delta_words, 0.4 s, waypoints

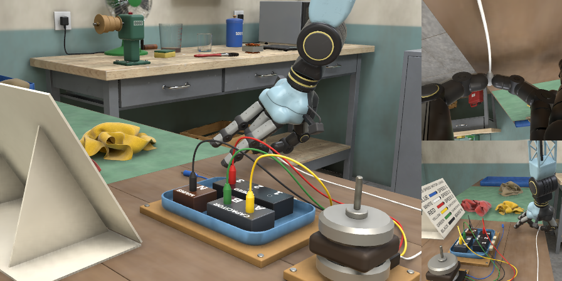R 123 307 1105, -30 88 37, -88 -11 -45, 4, tips 0 -18 157, 30 110 168, 0 10 161, -30 111 168. Base. Camera 333, 0 25 97, 100 -1 0

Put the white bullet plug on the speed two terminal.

R up 24 tipaway 0 close 4t500508496i500492505m500486492r500497502 B500500500
